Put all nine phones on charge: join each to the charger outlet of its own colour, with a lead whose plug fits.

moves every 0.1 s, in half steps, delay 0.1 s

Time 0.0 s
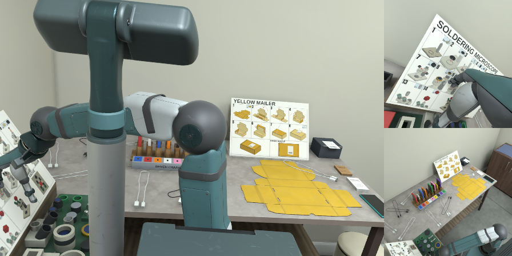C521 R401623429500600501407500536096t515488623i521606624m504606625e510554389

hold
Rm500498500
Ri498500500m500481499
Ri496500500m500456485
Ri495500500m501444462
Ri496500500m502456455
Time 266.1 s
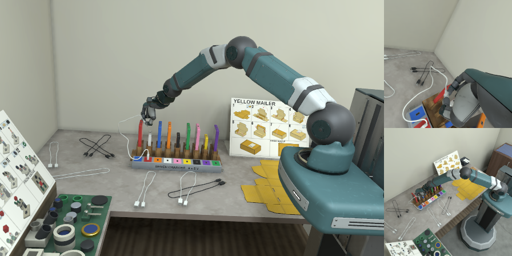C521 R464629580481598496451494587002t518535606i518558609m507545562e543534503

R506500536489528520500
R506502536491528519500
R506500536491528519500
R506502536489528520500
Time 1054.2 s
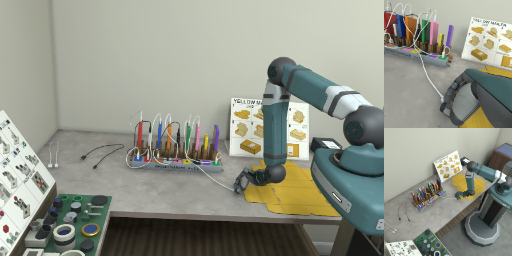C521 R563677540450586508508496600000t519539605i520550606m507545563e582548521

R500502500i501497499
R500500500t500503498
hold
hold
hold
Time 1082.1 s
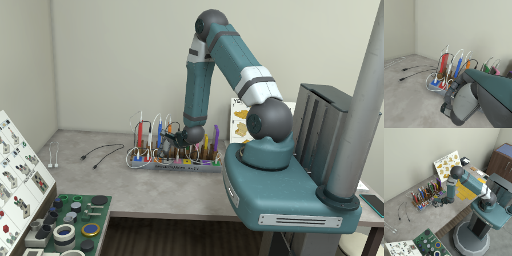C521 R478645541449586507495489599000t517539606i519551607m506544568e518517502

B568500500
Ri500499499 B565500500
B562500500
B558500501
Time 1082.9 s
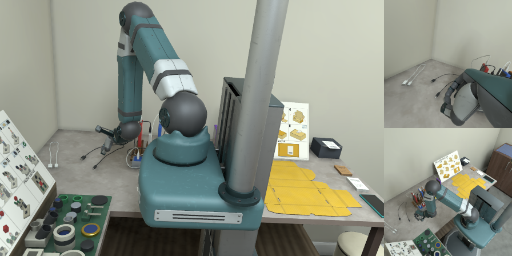C521 R426645537450586507495489599000t517539606i519551607m506544568e464517498

B525500500
B518500500
B510500500
hold
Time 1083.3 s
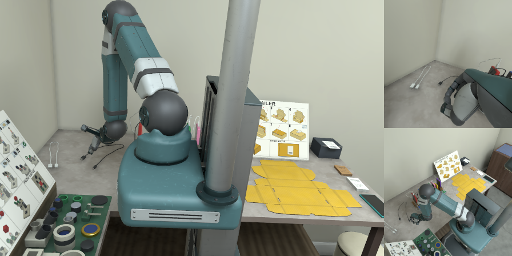C521 R416645537450586507495489599000t517539606i519551607m506544568e452517498

hold
hold
hold
hold
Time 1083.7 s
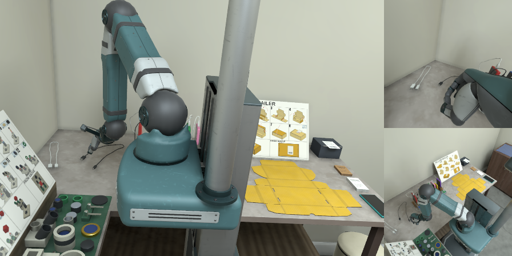C521 R416645537449586507495489599000t517539606i519551607m506544568e452517498

hold
hold
R476508532499502504500
R453516566498506507500
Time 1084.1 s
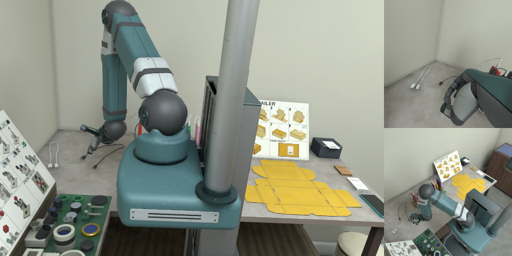C521 R415645537449586507495489599000t517539606i519551607m506544568e452517498

R444520579497506509500
R446518578498508509500
R448516578498508509500
R447518580498508509500
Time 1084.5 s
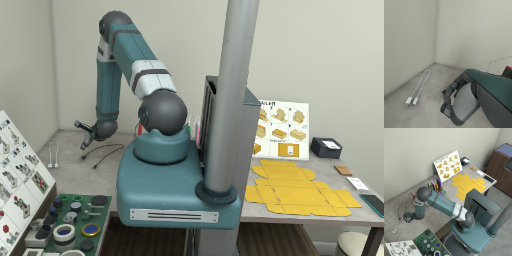C521 R403649554444582508501491600000t517539606i519551607m506544568e449525501

R447518580499508511500
R448518580499508511500
R448518580498506509500
R450518579498506509500
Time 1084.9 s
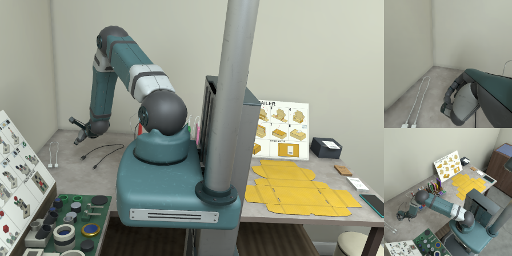C521 R391653572438578510506493600000t517539606i519551607m506544568e446536506

R452520577499508511500
R456522571499508511500
R471530550498506509500
R487536527498506507500
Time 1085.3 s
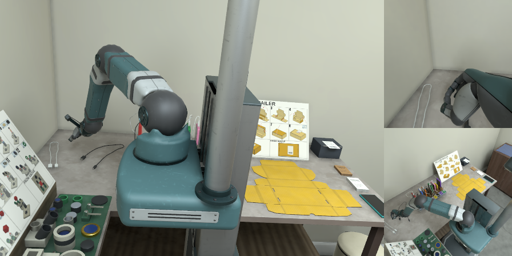C521 R380658588433574511512495599000t517539606i519551607m506544568e443550509

R497524511499504504500
R501508504
R502500501
hold
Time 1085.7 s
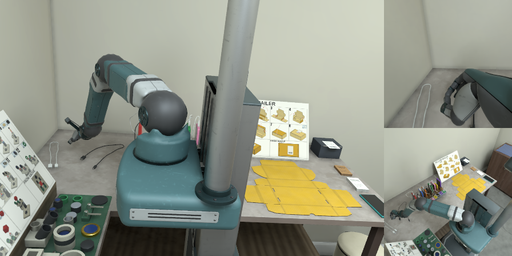C521 R379662590432572512514496599000t517539606i519551607m506544568e443558510

R503504497
R518522484
R531542472500502500500
R535546471501502502500
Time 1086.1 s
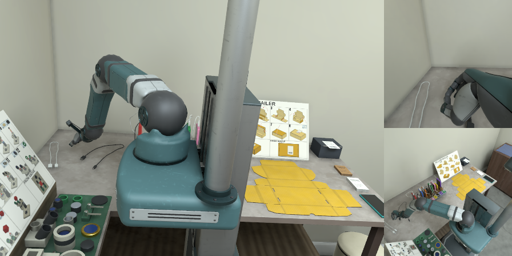C521 R382665588432572513514496599000t517539606i519551607m506544568e443558510

R530540474
R523532479500502500500
R518526482
R510524491
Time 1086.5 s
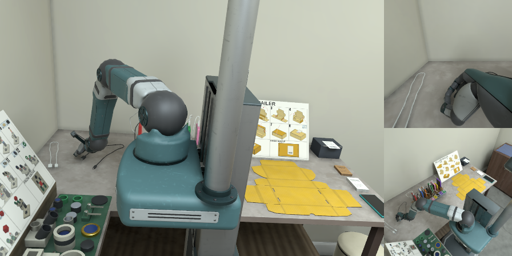C521 R388674582432572514516496599000t517539606i519551607m506544568e444562511

R503522497
R502516499
R504510499501500498500
R506504500500492487500
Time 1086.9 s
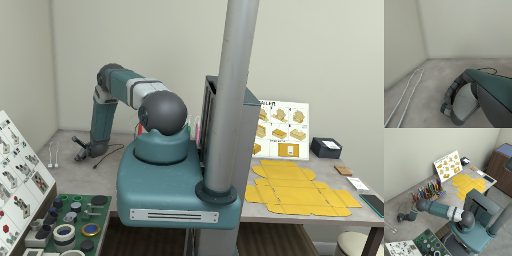C521 R389678581432572514516496599000t517539606i519551607m506544568e444565511

R508502498501486475500
R510500497502482470500
R510498497501480468500
R510498497499480469500
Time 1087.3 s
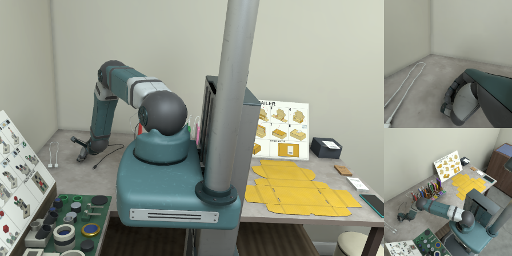C521 R391679581445583508504493600000t517539606i519551607m506544568e445562512

R508498500500480471500
R508498500502478472500
R508498498502476472500
R508498498505476474500
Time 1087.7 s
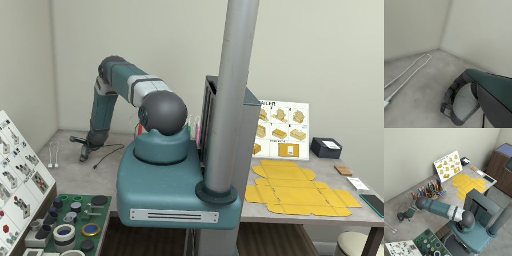C521 R394679580464593501486494599000t517539606i519551607m506544568e445559512

R508498500507474475500
R508500500508474477500
R508500500508474477500
R508498500508474477500
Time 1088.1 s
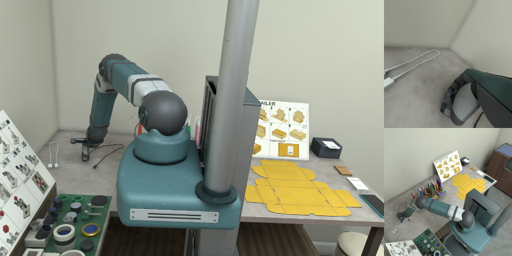C521 R396679580482598500466493594000t517539606i519551607m506544568e445557512

R509498502508474479500
R511500501511474480500
R511500501513472480500
R511500501513472480500
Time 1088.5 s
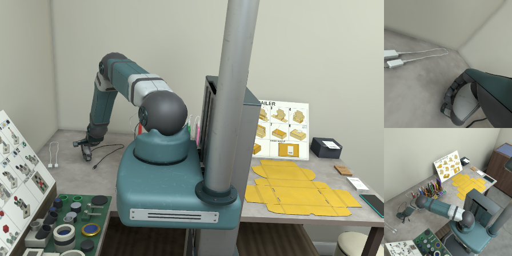C521 R399679580498600506446494584000t517539606i519551607m506544568e446556512

R511500501513474481500
R511500503516474483500
R512500505518474482500
R512500505518474482500
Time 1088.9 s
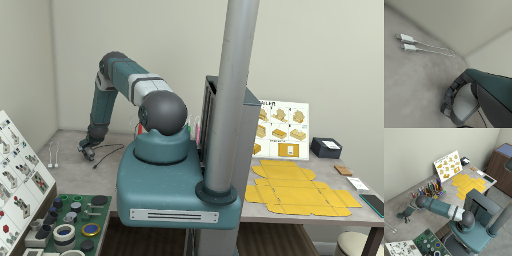C521 R402679581510598518429494571000t517539606i519551607m506544568e446556512

R511500503520474484500
R509500503521476486500
R510500505523476485500
R510502505523478485500
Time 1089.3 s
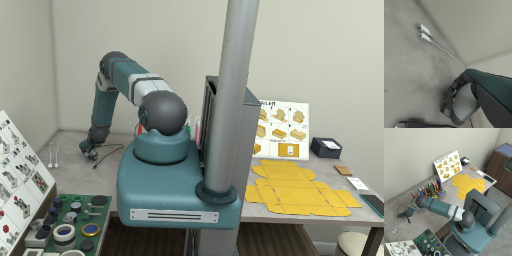C521 R404678583516592535416494555000t517539606i519551607m506544568e446555512

R509502503523478487500
R510500505525478486500
R511500509527480486500
R512500513528482488500
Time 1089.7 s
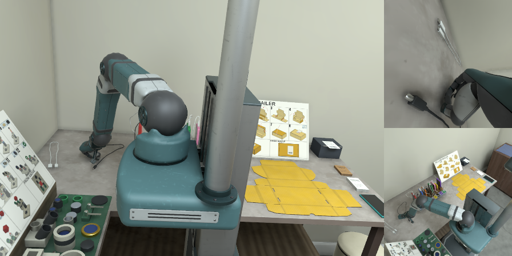C521 R407678585519582555408495539000t517539606i519551607m506544568e446557512

R512500513528486490500
R507496504519490492500
R501490498
R498478494
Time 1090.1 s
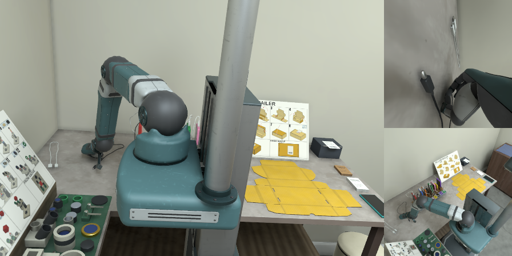C521 R409677587518570569404496529000t517539606i519551607m506544568e447559513

R498472492499502502500
R500478500493510511500t500498500i499504500m500500502
R504486507485518519500t500490502i499513501m500499503
R505490511482522522500t500486501i498518501m500500505
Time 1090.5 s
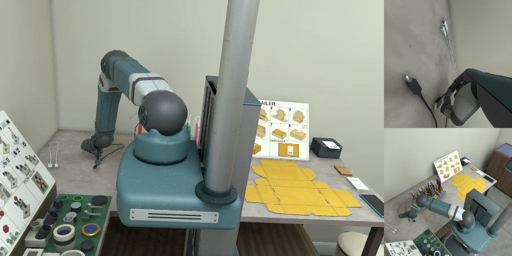C521 R409673587517574565406492534000t517538606i519553607m506544569e447554512

R505490511483520522500t500486501i498516500m500500505
R502494506491512513500t500492500i499509500m500500502
R501498502497504505500t499497499m500500502
Rt500499499
